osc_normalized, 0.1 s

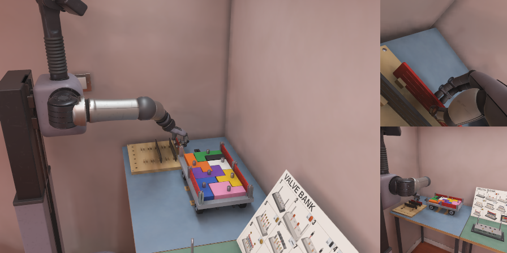R 528 151 36, 0 0 -100, 100 0 0, 11, tips 13 28 104, 20 52 105, 5 52 105, -8 34 55. Base. Camera 232 -1395 873, 20 88 -42, 98 -22 1

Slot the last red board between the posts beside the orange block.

[0.000, 0.000, 0.000, 0.000, 0.000, 0.000, 0.68, 0.000, 0.000, 0.000, -0.006, 0.000, 0.004, 0.000, 0.000, 0.000, 0.000, 0.000, 0.000, 0.000, 0.000, 0.000]
